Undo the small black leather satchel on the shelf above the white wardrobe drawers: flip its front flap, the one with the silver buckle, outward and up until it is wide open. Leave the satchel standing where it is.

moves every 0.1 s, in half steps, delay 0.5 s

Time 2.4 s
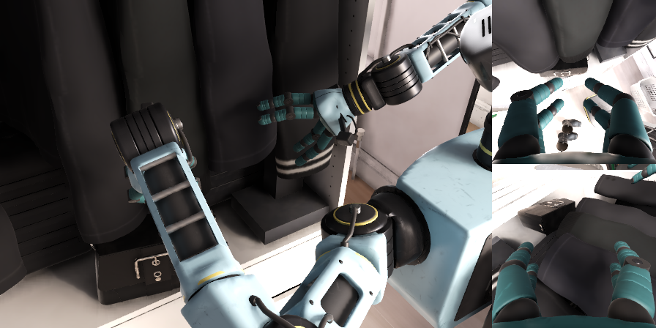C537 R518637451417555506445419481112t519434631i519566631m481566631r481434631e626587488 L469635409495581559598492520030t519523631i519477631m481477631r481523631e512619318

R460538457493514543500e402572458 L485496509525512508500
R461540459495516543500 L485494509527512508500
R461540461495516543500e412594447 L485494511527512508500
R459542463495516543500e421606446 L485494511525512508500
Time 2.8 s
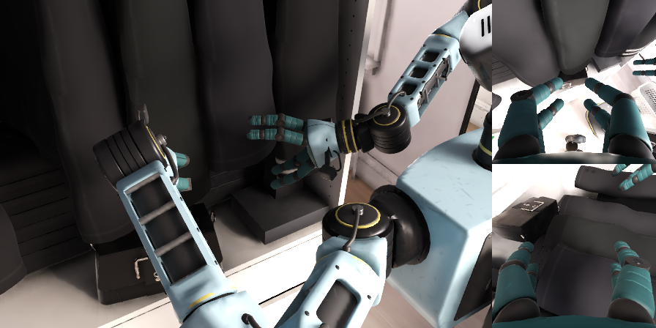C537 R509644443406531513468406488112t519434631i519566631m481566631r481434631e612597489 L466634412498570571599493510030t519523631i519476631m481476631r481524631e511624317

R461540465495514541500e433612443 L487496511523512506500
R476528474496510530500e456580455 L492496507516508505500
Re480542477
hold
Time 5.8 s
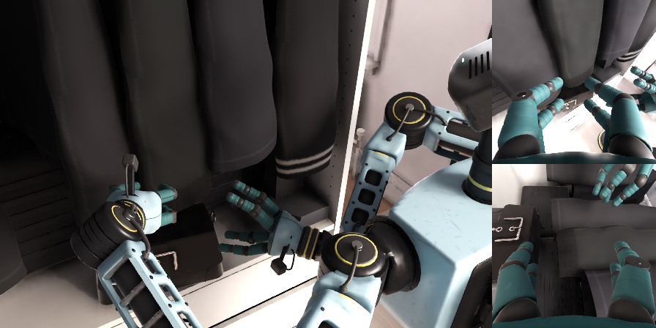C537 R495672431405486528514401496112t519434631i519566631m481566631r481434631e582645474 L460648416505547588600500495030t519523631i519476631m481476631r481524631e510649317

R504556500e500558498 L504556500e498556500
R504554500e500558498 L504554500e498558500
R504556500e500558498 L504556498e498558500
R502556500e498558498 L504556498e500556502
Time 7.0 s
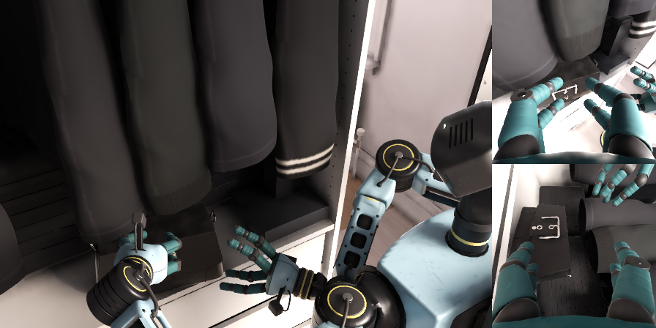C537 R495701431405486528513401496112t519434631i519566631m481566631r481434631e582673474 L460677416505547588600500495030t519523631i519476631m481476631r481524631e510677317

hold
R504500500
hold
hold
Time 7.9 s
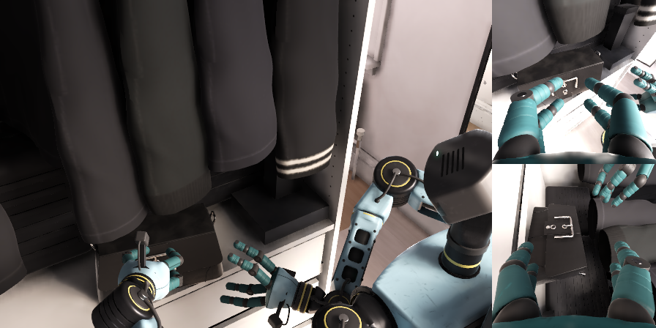C537 R495711431405486528513401496112t519434631i519566631m481566631r481434631e582683474 L460687416505547588600500495030t519523631i519476631m481476631r481524631e509688317

R476506522502504500500e507546508 L501504610498498500500t500495500i500506500m500506500r500494500
R477504520502506500500e504540502 L502504602498500500500t500495500i500506500m500506500r500494500
R479504520e502532498 L502506598t500495500i500506500m500506500r500494500
R481504520500506500500e500526494 L501512588498500502500t500495500i500506500m500506500r500494500
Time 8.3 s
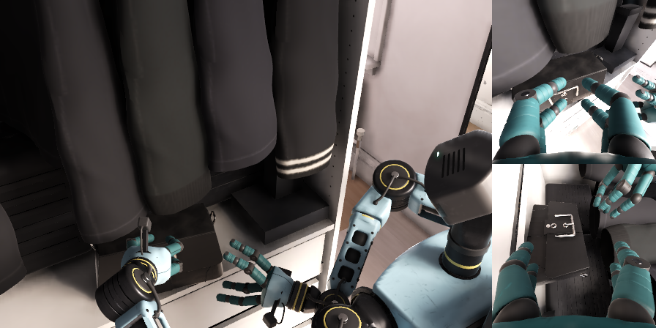C537 R493711432405486529513401496112t519434631i519566631m481566631r481434631e583687475 L460687424505548588600500494022t519519631i519481631m481481631r481519631e501686322

R483502517e502522498 L502514580498498502500t500494500i500506500m500506500r500494500
R487502515500504502500e500522494 L503516566496498502500t500494500i500506500m500506500r500494500
R491500511e502518498 L504516552t500494499i500506499m500507499r500494499
R494500506500502500500e502516498 L505510532498500500500t500497499i500504498m500504498r500496498
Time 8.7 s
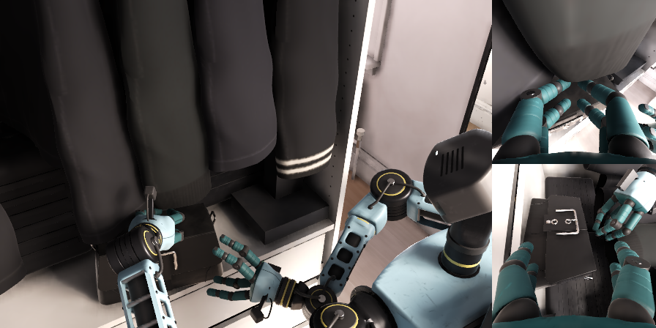C537 R487713437406486532513401495112t519434631i519566631m481566631r481434631e584695476 L459688447506550586600499494008t519512631i519488631m481488631r481512631e488685334

Re502510500 Lt500485493i500522488m500522488r500478488
L502500502t500475484i500537473m500537473r500463473
Lt500468476i500545459m500544459r500455459
Lr500456459
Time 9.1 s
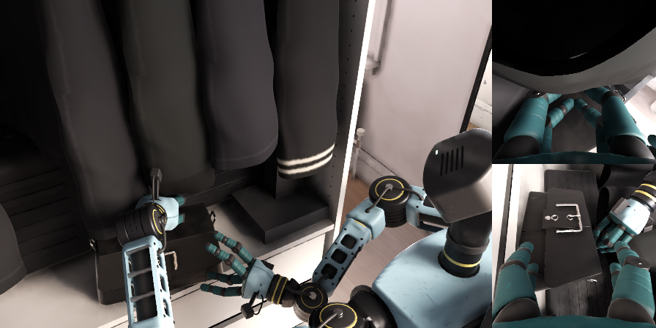C537 R483713441407486535513401495112t519434631i519566631m481566631r481434631e584699476 L459691461506552585600500494000t519507632i519493632m481493632r481507632e480687346

hold
hold
R506498500 L504498500
hold
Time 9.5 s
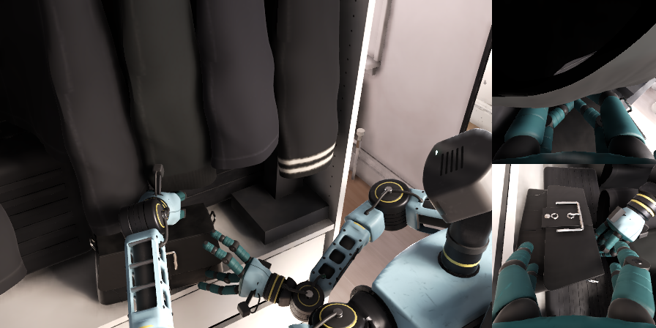C537 R482714442408486536513401495112t519434631i519566631m481566631r481434631e584701476 L459692465506553585600499493000t519504631i519494632m481495632r481505632e479688350

hold
R504498500
hold
hold
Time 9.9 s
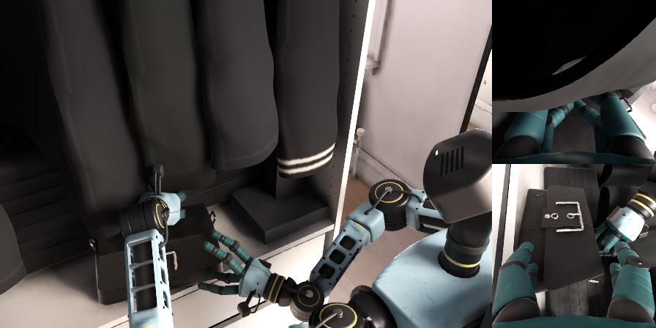C537 R482714442408486536513401495112t519434631i519566631m481566631r481434631e584701476 L459692465506553585600499494000t519503630i519494632m481495632r481504632e479688350

hold
L504504500
L504510500
L502514500
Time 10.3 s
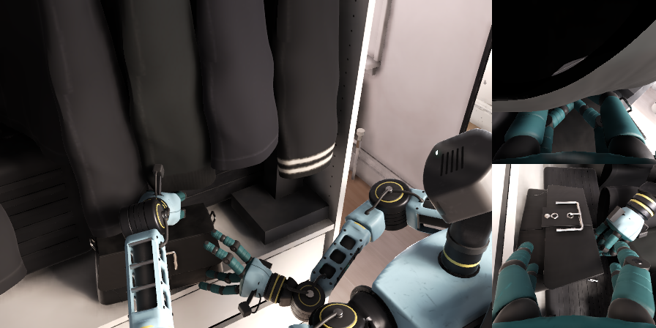C537 R483714442408486536513401495112t519434631i519566631m481566631r481434631e584701476 L459692465506553585600500494000t519503630i519494632m481495632r481504632e479688350

L502516500
hold
L502516500
hold
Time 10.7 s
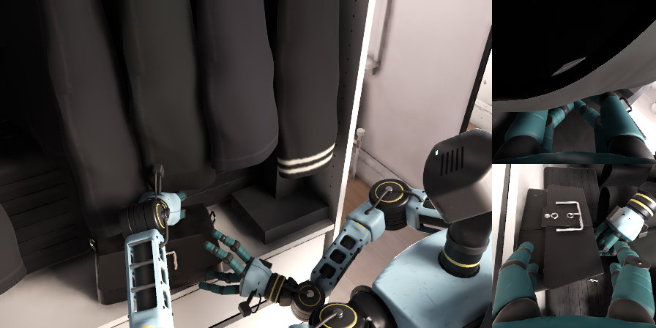C537 R483714442408486536513401495112t519434631i519566631m481566631r481434631e584701476 L459692465506553585600500494000t519503630i519494632m481495632r481504632e479688350

hold
L502518500
L502522500
L502524500
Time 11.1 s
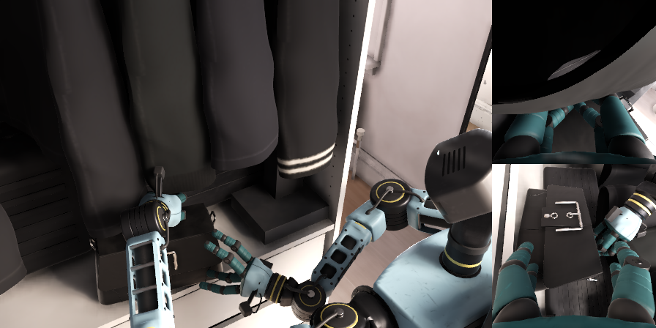C537 R483713442408486536513401495112t519434631i519566631m481566631r481434631e584701476 L459693465505552585600500494000t519503630i519494632m481495632r481504632e479688349

hold
R498500504
R497500508e502508502
R495500512e506514506
R495500512e509516507
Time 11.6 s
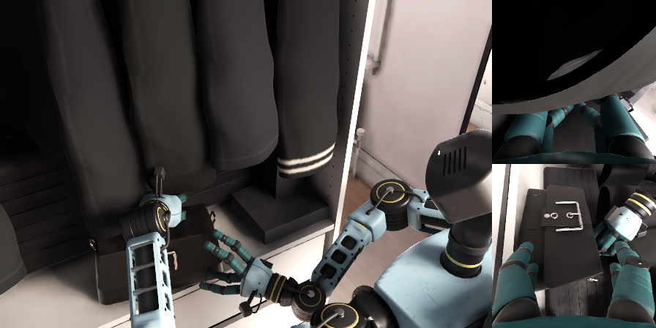C537 R483713441408486536513401495112t519434631i519566631m481566631r481434631e584701476 L459693465505551586600501494000t519503630i519494632m481495632r481504632e479688349

Re506512506
hold
hold
hold
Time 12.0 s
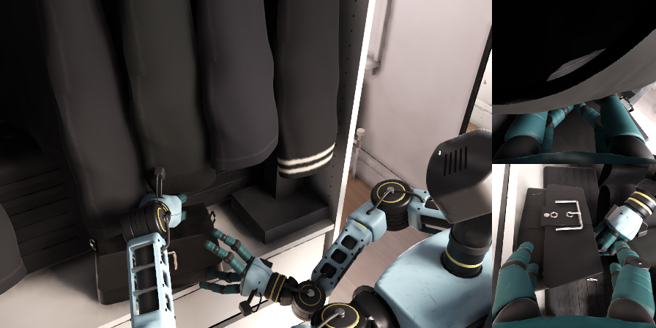C537 R483713442408486536513401495112t519434631i519566631m481566631r481434631e584701476 L459693465505551586600501494000t519503630i519494632m481495632r481504632e479688349

R498500506
R497500508
hold
hold
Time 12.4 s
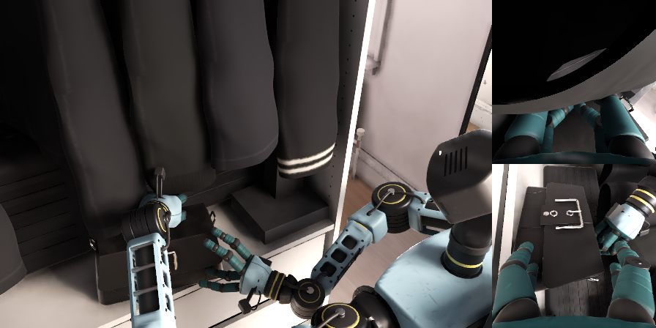C537 R482713443408487536513401495112t519434631i519566631m481566631r481434631e585704477 L459693465505551586600501494000t519503630i519494632m481495632r481504632e479688349

Lr500457460
R496496506
R496494506
R498490506
R498488506
R498488506
R498488506r500505502
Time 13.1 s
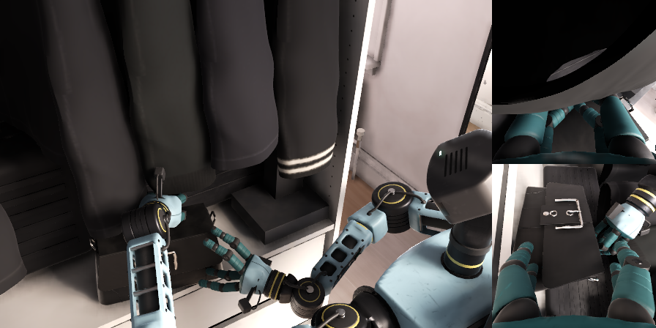C537 R482713443408487536512401496112t519434631i519566631m481566631r481434631e586704477 L459693465505551586600501494000t519503630i519494632m481495632r481504632e479688349

R498488504
R498486504r500508503
R498486504r500509504
R498486504r500510504
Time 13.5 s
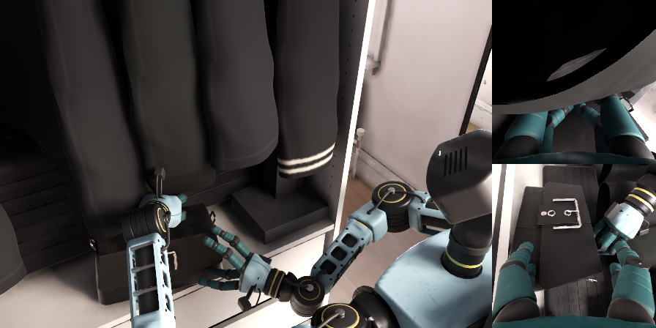C537 R482712443408487536512401496112t519434631i519566631m481566631r481430630e586703477 L459693465505551586600501494000t519503630i519494632m481495632r481504632e479688349

R500486504r500513505
R500484502r500516506
R500484502r500519507
R500482502r500522509
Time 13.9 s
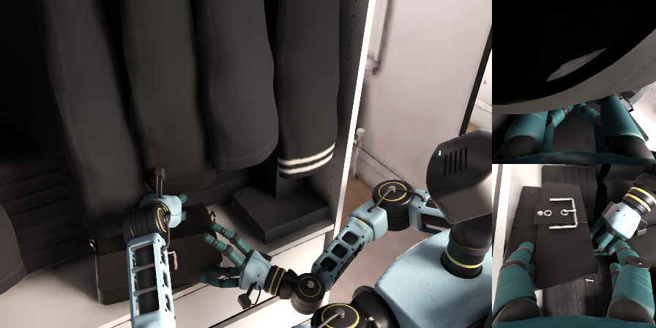C537 R482710444408487536512401496112t519434631i519566631m481566631r481429629e586703478 L459693465505551586600501494000t519503630i519494632m481495632r481504632e479688349

R500502502502500500500r500525510
Rr500528511
Rr500531511
Rr500530509
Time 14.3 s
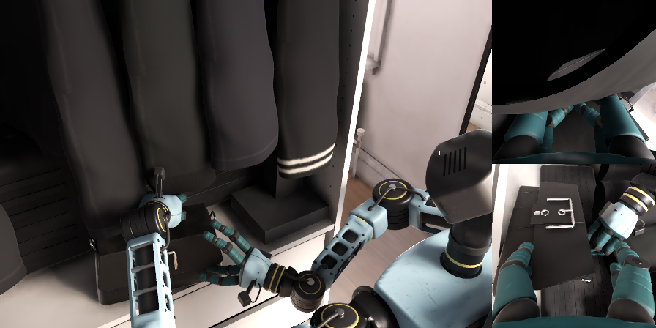C537 R482709444408487536512401496112t519434631i519566631m481566631r481424626e586702478 L459693465505551586600501494000t519503630i519494632m481495632r481504632e479688349

Rr500530509
Rr500531508
R498492502504502504500r500532508
R500486500r500533508
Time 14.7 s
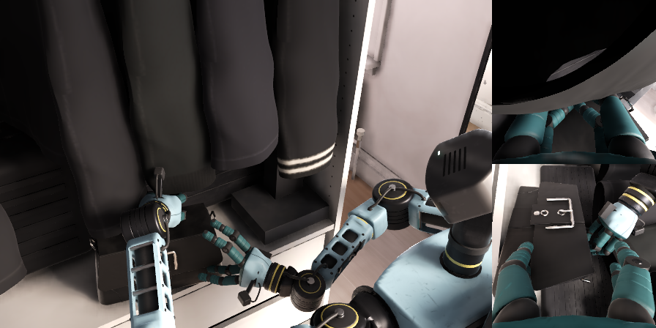C537 R482709444407488536512401497112t519434631i519566631m481566631r481425627e586703478 L459693465505551586600501494000t519503630i519494632m481495632r481504632e479688349

R502480496r500533508
R503476492r500534508
R503474488r500535508
R503474490r500536508
R502480494
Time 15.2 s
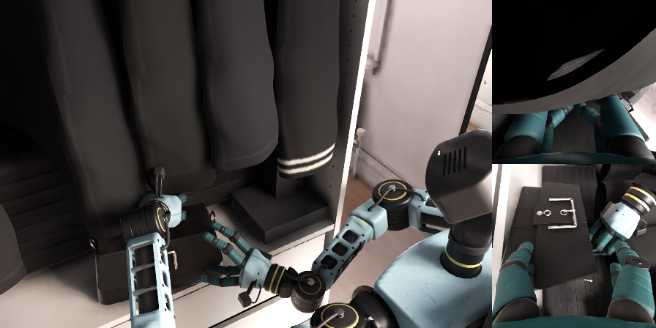C537 R482709444407488536512401497112t519434631i519566631m481566631r481429629e586703478 L459693465505551586600501494000t519503630i519494632m481495632r481504632e479688349

Rr500526505
R498492498r500515502 L500528498
Rr500508501 L500528498
Rr500503501 L500526498
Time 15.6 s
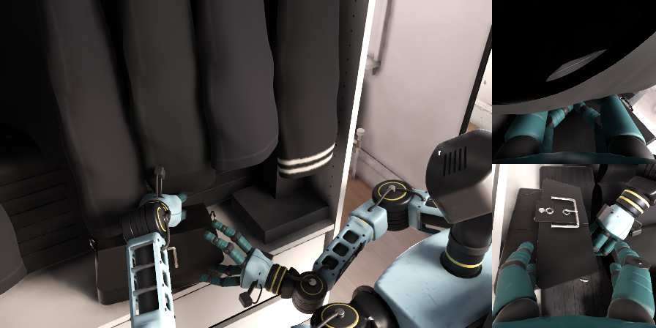C537 R483707441408488536512401497112t519434631i519566631m481566631r481435631e585703477 L459693465505551586600500494000t519503630i519494632m481495632r481504631e479688349

R498498500r500499500 L500524498
Rr500497500
Rr500496499
Rr500495499
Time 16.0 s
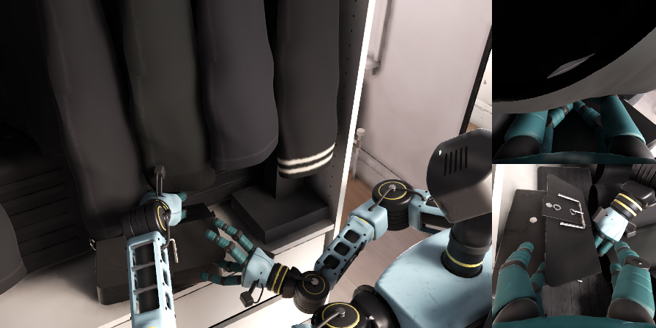C537 R484705441408487537513401496112t519434631i519566631m481566631r481453636e585702477 L459692465505551586600500494000t519503630i519494632m481495632r481503631e479688349

Rr500495499
Rr500496499 L500522498
Rr500497499
Rr500499499 L500524498
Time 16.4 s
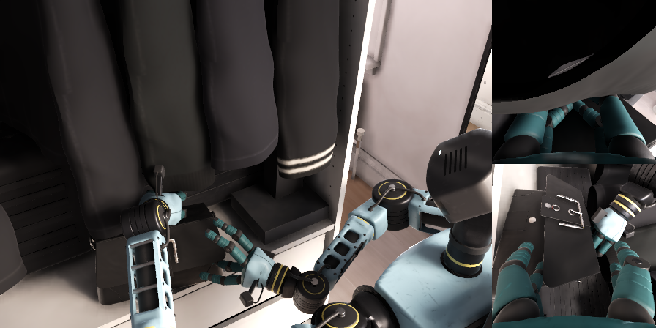C537 R484705441408486537513401495112t519434631i519566631m481566631r481447635e585702477 L459692465505551586600500494000t519503630i519494632m481495632r481504631e479688349

hold
Rr500502500
Rr500503501 L500522498
R500498498 L500500498
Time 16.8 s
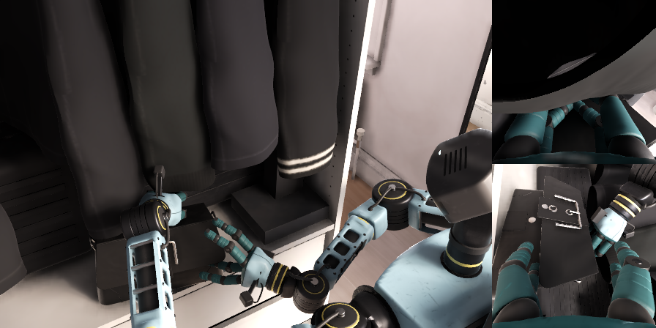C537 R483704441408486536513401495112t519434631i519566631m481566631r481437633e585702477 L459692465505551586600500494000t519503630i519494632m481495632r481504631e479688349

R498498498502498498500r500504502 L500470496
R498494498r500505502 L495450464502500500500
R500490498 L494434422512500501500t500471479i500544461m500543461r500458462
R504486498500500502500r500504502 L495442386520500500500t500476484i500538470m500538470r500464471
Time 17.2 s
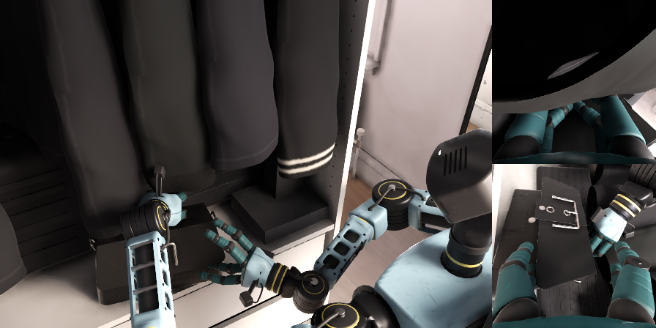C537 R483704441408486536513401495112t519434631i519566631m481566631r481432630e585702477 L459692465505551586600500494000t519503630i519494632m481495632r481504631e479688349

R502484498 L494452370522500500500t500474482i500541466m500540467r500461468
R500476494e494486494 L493466366524500498500t500472479i500543461m500543462r500459463e584494399
R497466490e491480493 L491478364524500498500t500470478i500545459m500544459r500457460e585510411
R499448484e489474489 L493492362526500498500
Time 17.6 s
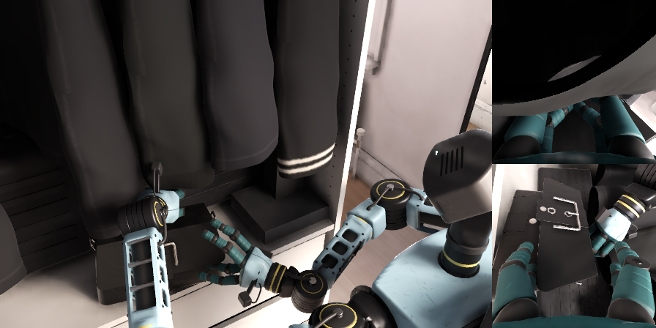C537 R482705441407487536512401495112t519434631i519566631m481566631r481433631e585702477 L458689464506552585600499494000t519503630i519494632m481495632r481504631e479688349

R498430480e491472491 L497504362526500500500
R499414482e491466491 L499538388528494500500
R497402488r500501500 L500574424530484502500
R494398500 L496600470530474502500
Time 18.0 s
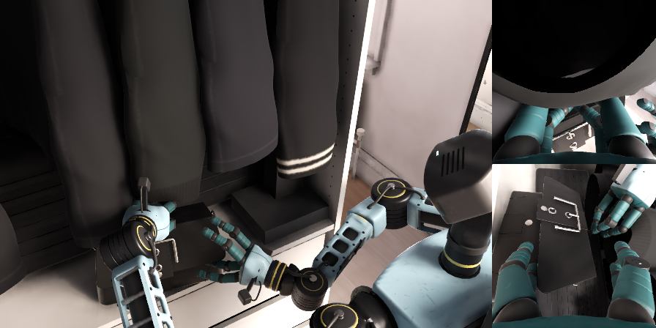C537 R482702440408486536513401495112t519434631i519566631m481566631r481435632e585700477 L456680443505541591600500494000t519503631i519494632m481495632r481504631e490684332

R491398511r500500499e498460498 L492604507530470502500
R493414515e500462500 L487572543524478500500e507566508
R495436514 L481530570514488501500e464544523
R499464510r500500501 L479488586508496501500t500489494i500520488m500519488r500481489e430508534
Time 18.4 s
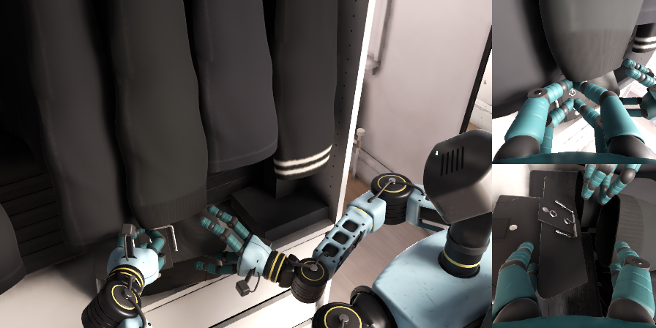C537 R481691437408486536512401495112t519434631i519566631m481566631r481436632e583695475 L455681421504526596600500496000t519503630i519494632m481495632r481504631e507690319

Rr500500501 L477464588504498502500e423482536
R504494500 L480444582504498502500t500489494r500482489
R506498498 L484432574506498502500t500488493i500522487m500522487r500480487
R527502492500494500500 L483428568t500490494i500519489m500518489r500483489
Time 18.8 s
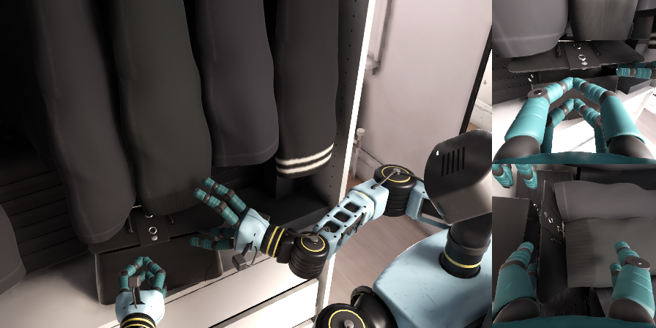C537 R480674438408487536512401495112t519434631i519566631m481566631r481435631e583689475 L453697419489508599599500511000t519503630i519494632m481495632r481504631e516701315

R557508485500488500500 L483434568
R581514486500484500500 L480446572t500477484i500536471m500535472r500465472
R589518489500484502500e540510555 L480458574t500471478i500542460m500542461r500459462
R588518493500484502500 L480470572i500542461m500542462r500459462
